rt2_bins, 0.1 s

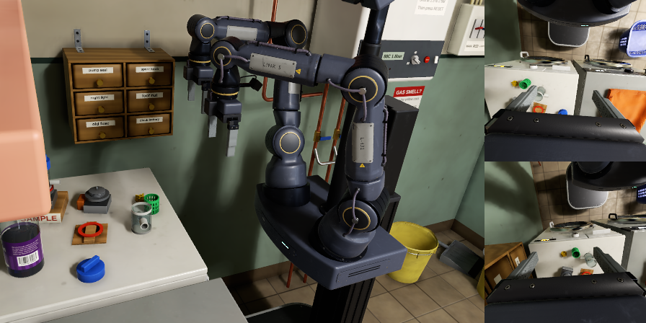R 342 -287 333, 0 0 -100, 0 100 0, 110. L 378 -16 327, 0 0 -100, 0 100 0, 110. Base. Camera 786 878 765, -42 -79 -44, -90 42 10

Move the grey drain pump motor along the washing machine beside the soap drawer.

0 128 128 128 128 128 128 0 128 128 128 128 128 128 0 143 122 129
